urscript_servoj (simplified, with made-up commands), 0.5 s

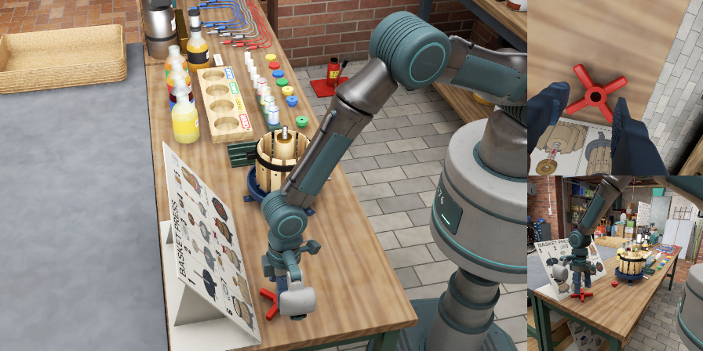R joints -19 57 90 9 31 6, 596 218 54, -1 8 -100, -11 99 8, 62. Torso joints 284. Camera 700 940 1034, -7 -76 -65, -100 9 -1
servoj([-0.3356, 0.9952, 1.5785, 0.1503, 0.5487, 0.1023])
rq_move(80)
set_torso([0.284])

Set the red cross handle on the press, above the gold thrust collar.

servoj([-0.3339, 1.0478, 1.5635, 0.1572, 0.5051, 0.0824])
